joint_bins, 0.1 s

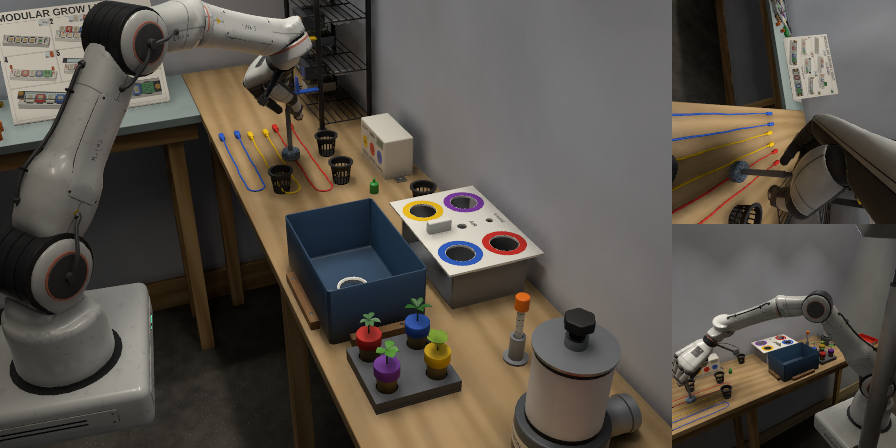R joints -45 35 77 -114 -51 66, 525 629 124, 44 35 -83, -62 79 1, 23, tips 21 35 177, 22 97 178, 9 62 106, -14 57 94, -30 55 85. Torso joints 470. Base. Camera 303 -970 800, 17 83 -52, 97 -22 -3

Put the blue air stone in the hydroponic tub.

128 128 128 128 128 128 26 128 129 128 128 128 128 128 128 128 128 128 128 128 128 128 128 128 128 128
